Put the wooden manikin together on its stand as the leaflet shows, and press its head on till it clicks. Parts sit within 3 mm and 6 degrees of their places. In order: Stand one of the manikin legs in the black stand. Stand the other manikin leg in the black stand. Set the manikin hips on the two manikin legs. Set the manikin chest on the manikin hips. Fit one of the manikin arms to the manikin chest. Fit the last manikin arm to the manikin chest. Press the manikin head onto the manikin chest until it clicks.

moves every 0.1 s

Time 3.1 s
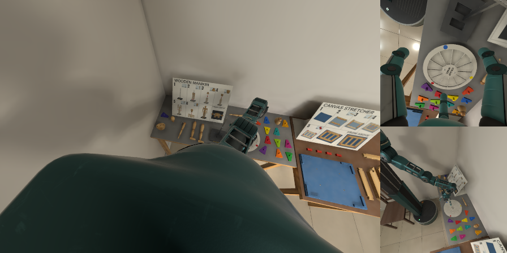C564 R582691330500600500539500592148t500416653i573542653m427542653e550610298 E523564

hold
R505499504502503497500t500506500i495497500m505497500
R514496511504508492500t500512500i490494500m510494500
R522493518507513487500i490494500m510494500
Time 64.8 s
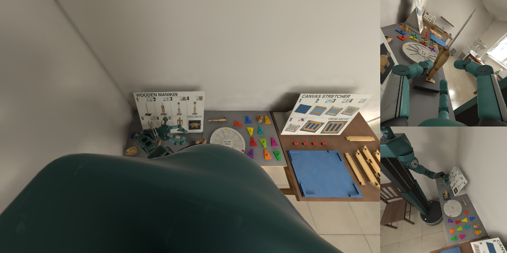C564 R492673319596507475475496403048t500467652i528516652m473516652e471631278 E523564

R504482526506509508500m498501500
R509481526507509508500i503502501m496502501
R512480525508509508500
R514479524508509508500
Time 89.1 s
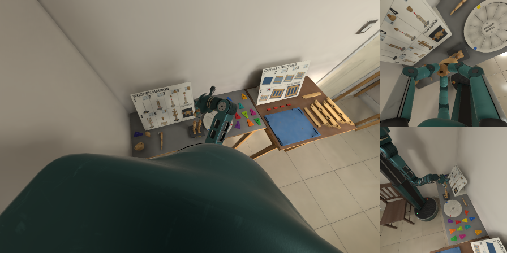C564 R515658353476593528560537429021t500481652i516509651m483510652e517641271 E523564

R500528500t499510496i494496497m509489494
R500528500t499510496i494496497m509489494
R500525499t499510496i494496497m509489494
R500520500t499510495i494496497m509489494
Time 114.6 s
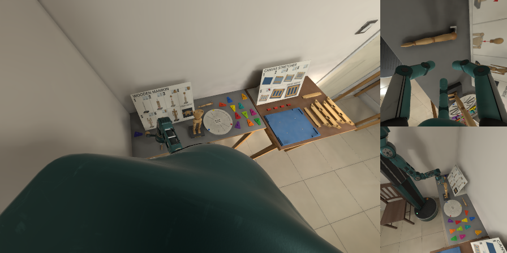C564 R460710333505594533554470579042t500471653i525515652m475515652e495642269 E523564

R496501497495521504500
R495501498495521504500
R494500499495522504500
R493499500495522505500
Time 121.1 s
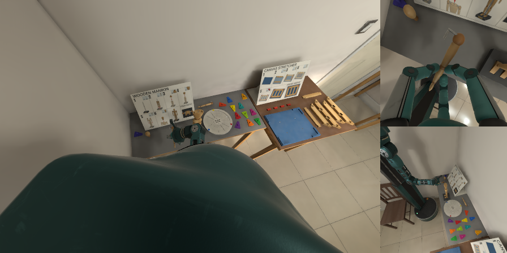C564 R478696326463590524593534514013t500481652i509505651m487508650e506646251 E523564

R545463501528508524500i498493497m499495500
R544457501532511522500i497493498m499495500
R543453499534514517500i497493498m499495500
R543453499535515512500i497493498m499495500
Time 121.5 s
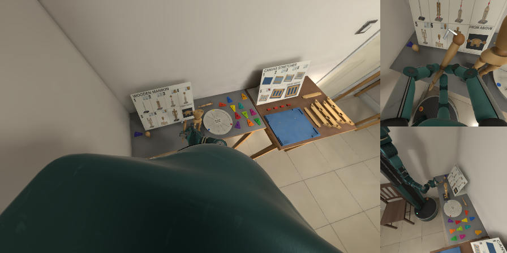C564 R496677327449556565583552520013t500481652i509505651m487508651e503646241 E523564

R545460502535516506500i497493497m499495499
R548471508534516501500i497493497m499495499
R547488516529513494500i497493497m499495499
R545503524523511489500i497493497m499495499
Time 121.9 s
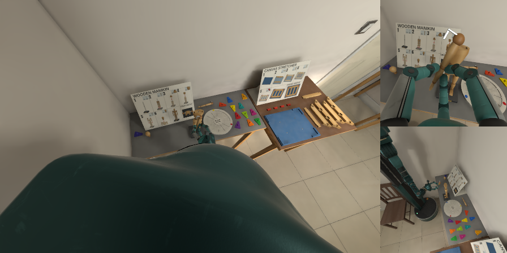C564 R515667332464521591588540525013t500481652i509505651m487508650e502646241 E523564

R542512528519509486500i497493497m499495499
R538515528516507484500i497493497m499495499
R532515526515505483500i498493497m499495499
R527513526514504483500i498493497m499495500
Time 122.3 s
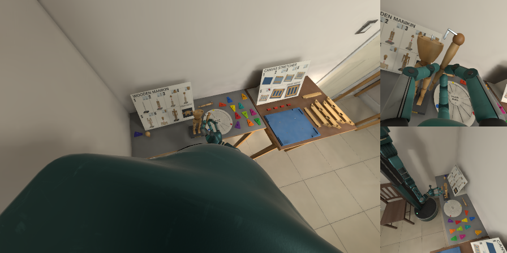C564 R530672343476505597596514524013t500481652i509505651m487508650e514645251 E523564

R514509527511503485500i498493497m499495500
R502506527508502489500i497493498m499495500
R493503522504501494500i497493497m499494499
R490501515i497493497m499494499
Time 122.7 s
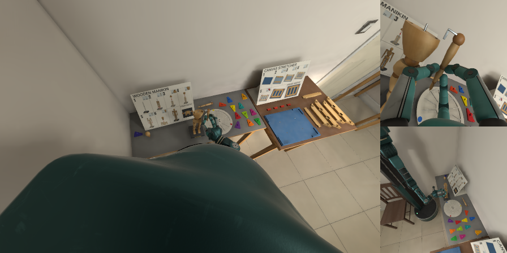C564 R531674353478498598598499522013t500481652i509505651m487508651e521643259 E523564

R492500508i497493497m499494499
R496499504i498493497m499495499
R499499501i498493497m499495499
Ri498493497m499495499
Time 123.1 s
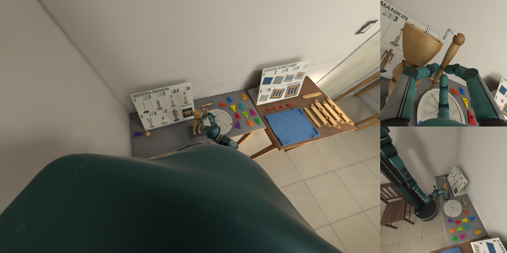C564 R529674355478498598598499522013t500481652i509505651m487508650e520643260 E523564

Ri498493498m499495500
Ri498493498m499495500
Ri498493498m499494500
Ri497493497m499494499
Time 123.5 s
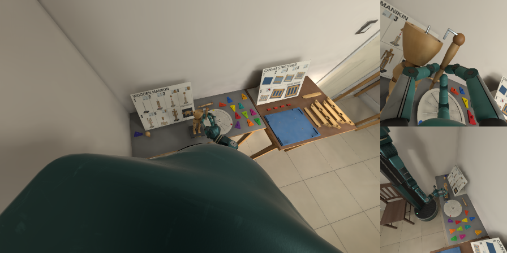C564 R529674355478498598598499522013t500481652i509505651m487508651e520643260 E523564

Ri497493498m499494499
R498502499499499500500i497493498m499494499
R495503497498499500500i497493497m499494499
R496503498i497493497m499494499
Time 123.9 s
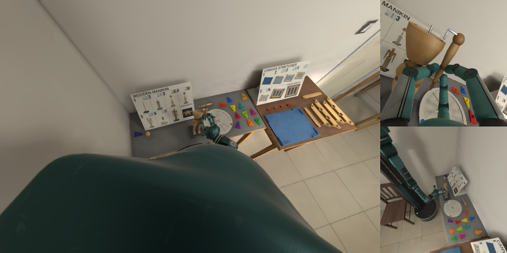C564 R528675354477500597597499523013t500481652i509505651m487508651e519643259 E523564

R498502499i497493497m499494499
Ri498493497m499494499
Ri498493497m499494499
Ri498493497m499494499
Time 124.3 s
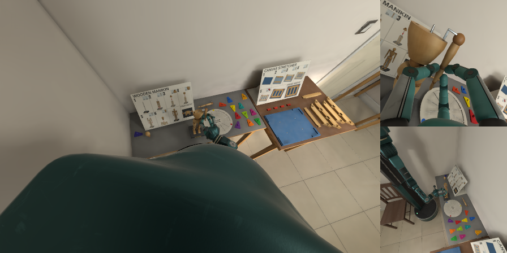C564 R528676354477500597597499523013t500481652i509505651m487508651e519644259 E523564

Ri498493497m499494499
Ri498493497m499494499
Ri498493498m499494499
Ri498493498m499494499
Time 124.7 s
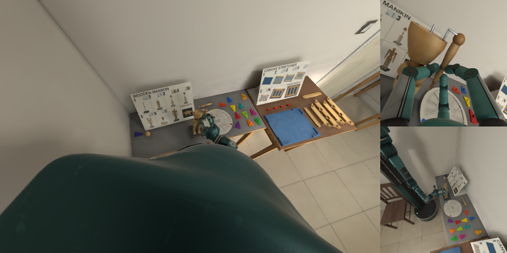C564 R528676354477500597597499523013t500481652i509505651m487508650e519644259 E523564

Ri498493498m499494499
R501501501i497493497m499494499
R501503501i497493497m499494499
R500503500i497493497m499494499
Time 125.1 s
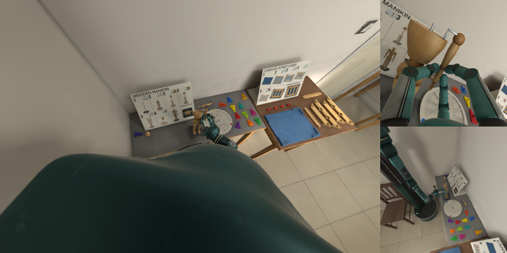C564 R528676355477500597597499523013t500481652i509505651m487508650e520643260 E523564

R500502500i497493497m499494499
R500501500i497493497m499494499
R500501500i497493497m499495499
Ri497493497m499494499
Ri497493497m499494499
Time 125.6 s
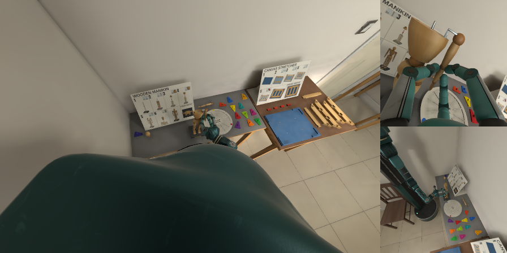C564 R528677355477500597597499523013t500481652i509505651m487508650e520643260 E523564

Ri497493498m499494500
Ri498493498m499494500
Ri497493497m499494499
Ri497493497m499494499
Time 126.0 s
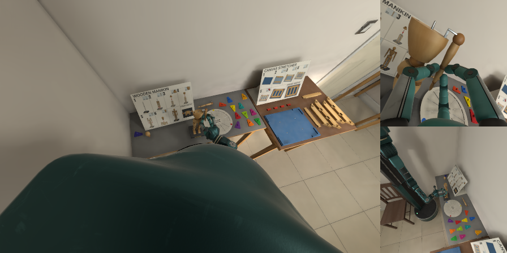C564 R528677355477500597597499523013t500481652i509505651m487508651e520643260 E523564

R500502501500498500500i497493497m499494499
R500503502500497500500i498493497m499494499
R501505502500496500500i498493497m499494499
R500507502500497500500i498493497m499494499
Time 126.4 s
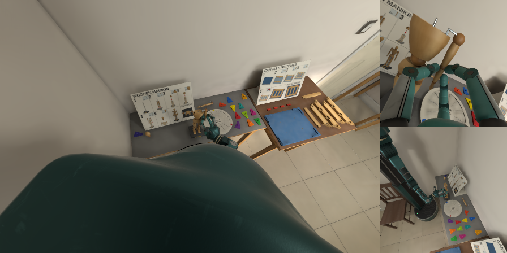C564 R528678355473500596596499527013t500481652i509505651m487508650e523642263 E523564

R500506501500498500500i498493497m499494499
R500504501i498493498m499494499
R500502500i498493498m499494499
Ri498493498m499494499
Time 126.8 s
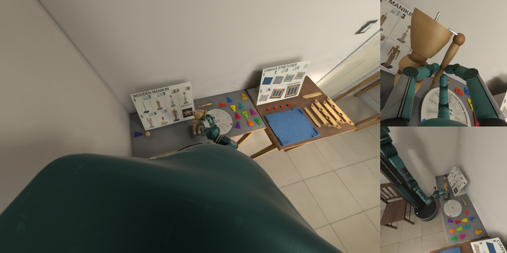C564 R528680355472500596596499528013t500481652i509505651m487508650e525641265 E523564

Ri497493497m499494499
Ri497493497m499494499
Ri497493497m499494499
Ri497493497m499494499
Rt500508496i498495498m500496499
Rt500503499i499498500m500499500
Rt500499500i501500500m499500500
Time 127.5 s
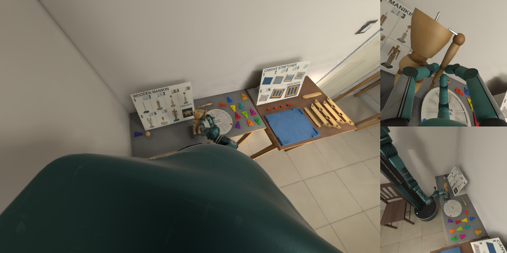C564 R528680355472500596596499528014t500481653i509505651m487508650e525641265 E523564

Rt500499500i501501500m499501500
Rt500499500i502501500m498501500
Rt500498499i503502500m497502500
Rt500497499i504502500m496502500
Rm498501500
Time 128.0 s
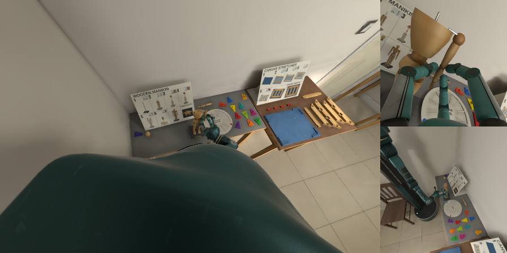C564 R528680355472500596596499528020t500478652i512507651m484509650e525641265 E523564

Rt500499500i506503500m499501501
Ri506503501m498501502
R501500499i505503501
R502500492i504502501m498501501
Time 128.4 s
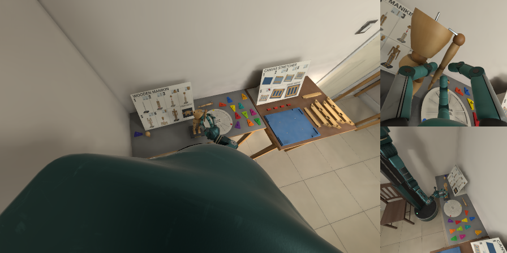C564 R528680355472500596596499528027t500476652i518510652m482511652e525641265 E523564

R504500483
R506500472m499501500
R509499468t500498500i502501500m497502500
R510494478501499496500i502501500
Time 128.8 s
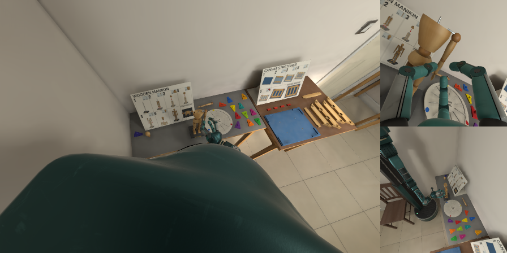C564 R531680345472500596596499528030t500476652i520512652m480511652e522643259 E523564

R511488493502497491500
R512483505502496486500
R512480511502496485500
R512478513503497484500
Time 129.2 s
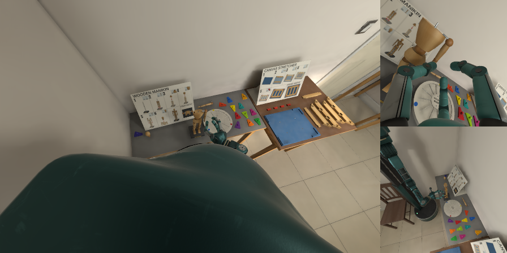C564 R535674345468503595593482532034t500475652i522512652m478513652e523643258 E523564

R512477513503497484500
R512477512503497484500
R512476512503498484500
R511476512503498484500
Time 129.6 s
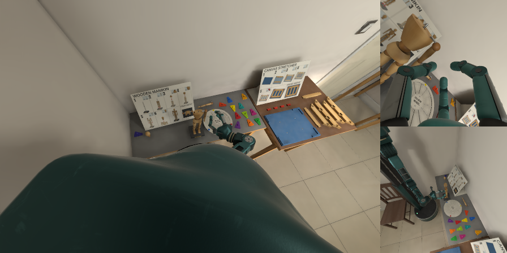C564 R540664350465507594585460534034t500475652i522512652m478513652e525642261 E523564

R510476512503499483500
R509476511503499483500
R507477510503499483500
R504478509504498482500
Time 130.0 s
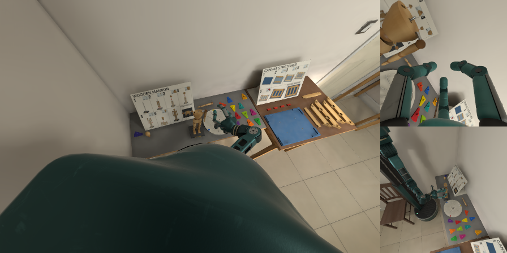C564 R544654355466511593572439534034t500475652i522512652m478513652e527641263 E523564

R502481509504497481500
R499485508504495481500
R496488508503494481500
R493492507503493480500
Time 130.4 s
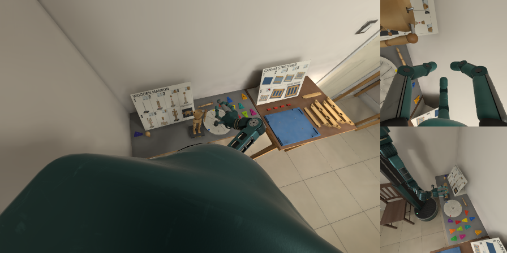C564 R544648358463516592550420534034t500475652i522512652m478513652e528640266 E523564

R491495506503492480500
R489499505503491480500
R488501505502490481500
R488502504502490481500
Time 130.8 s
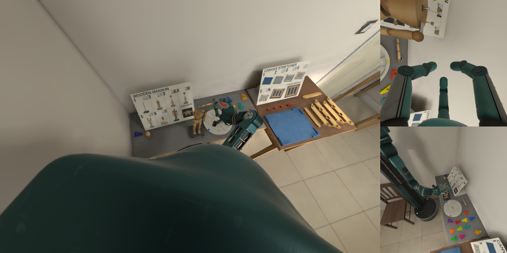C564 R539647360458524587521409535034t500475652i522512652m478513652e527640269 E523564

R488502503502489481500
R489502502501489481500
R490502502501489481500
R490502501501489481500
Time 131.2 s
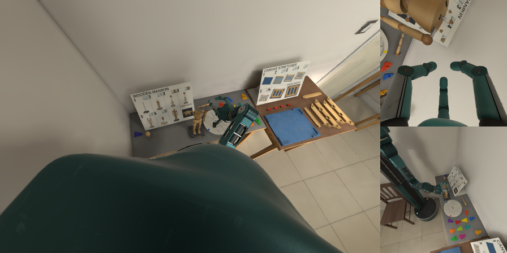C564 R534649361452534581490406534034t500475652i522512652m478513652e525639272 E523564

R490501501501488481500
R491501500500488481500
R492501500500489480500
R493501499500489480500
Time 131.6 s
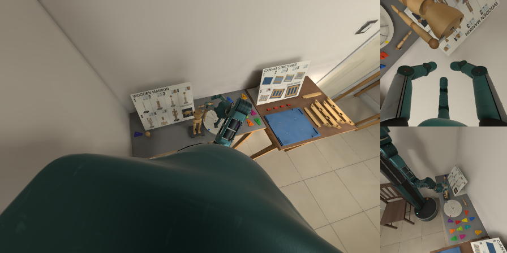C564 R531650361451548573459413529034t500475652i522512652m478513652e523639274 E523564

R494500499500488481500
R495498498499488481500
R496498498498489480500
R496497497498489480500
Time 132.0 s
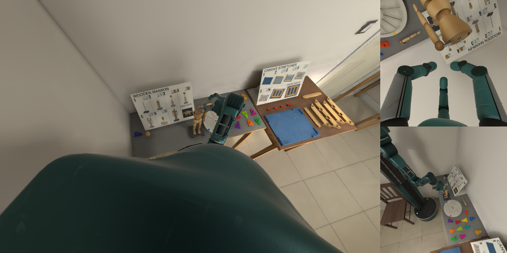C564 R529650360455562564432429520034t500475652i522512652m478513652e520638277 E523564

R497496497498489480500
R498495496498489481500
R498495495497489481500
R498496495496488481500
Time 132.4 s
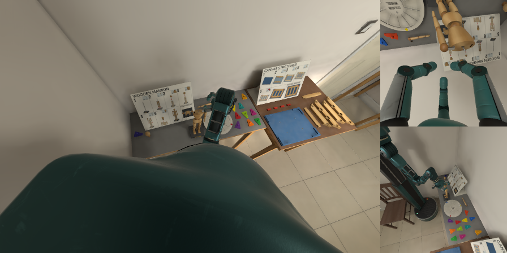C564 R528648358464576555413452510034t500475652i522512652m478513652e517638279 E523564

R498496496494488482500
R498498497493487483500
R498500498492486485500
R498502500490485486500
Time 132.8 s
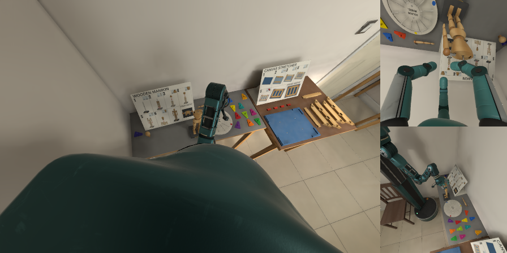C564 R528648356475588542403475496034t500475652i522512652m478513652e514636283 E523564

R497503501489485488500
R497505501488484489500
R497506501488484490500
R496505502488484491500
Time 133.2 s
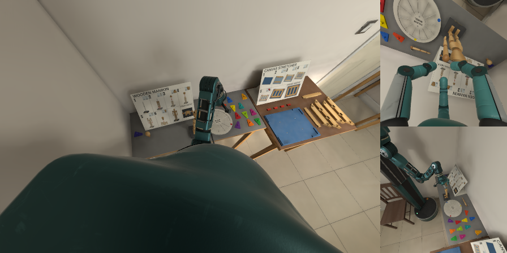C564 R527650356483596521404489476034t500475652i522512652m478513652e512633289 E523564

R497504502487484491500
R498503502488485492500
R499502501490488494500
R499501501494492496500
